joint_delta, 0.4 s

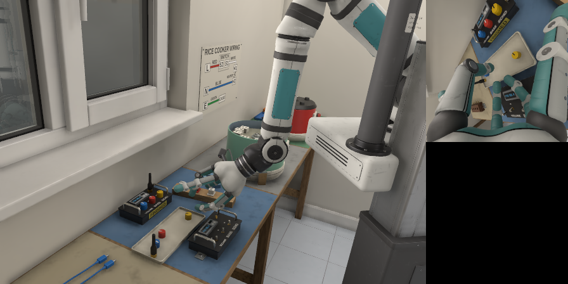R joints -81 44 133 0 -45 -147, 144 512 92, 12 73 -68, -64 -47 -61, 29, tips 0 -23 147, 110 -36 132, 13 18 147, -13 18 147, -110 -36 132. Torso joints 730. Base. Camera -634 648 579, 91 -19 -37, -18 -98 7

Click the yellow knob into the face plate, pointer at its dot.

R524458391491852512501t500500500i502499498m500500500r500501500l497499497 B500500500
